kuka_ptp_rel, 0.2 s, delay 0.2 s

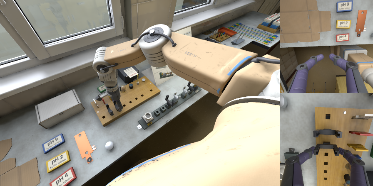R joints 85 4 -114 57 -66 8 146, 458 -153 79, 0 0 -100, 100 0 0, 56, tips 0 -36 146, 0 37 146. L joints 115 58 -107 137 -84 13 -102, 274 330 248, -2 0 -100, 0 -100 0, 14, tips 0 16 146, 0 -15 147. Torso joints 589. Base. Head -35 51. Camera 80 -42 652, 51 -36 -78, -58 -82 0

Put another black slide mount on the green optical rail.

R: PTP_REL {A1 4.66, A2 1.89, A3 -0.93, A4 6.26, A5 -0.63, A6 2.00, A7 3.76}
R: GRIP(40.6)
L: PTP_REL {A1 0.51, A2 0.02, A3 0.25, A4 0.09, A5 -0.25, A6 0.64, A7 0.07}
L: GRIP(14.6)
SET_torso({t1 -2.9})
